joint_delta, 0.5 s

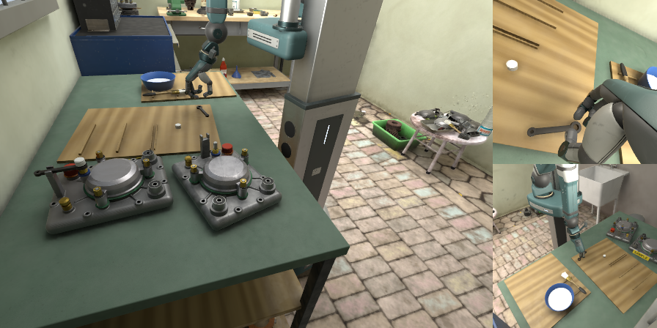R joints -72 46 133 -20 24, 152 366 856, -30 -14 -94, 59 75 -30, 9, tips 18 30 106, 18 64 108, 7 44 74. Torso joints 747. Base. Camera -734 718 1251, 68 -44 -59, -51 -86 6

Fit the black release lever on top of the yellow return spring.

R505498434729881501t500500500i500500500m500500500 B500500500
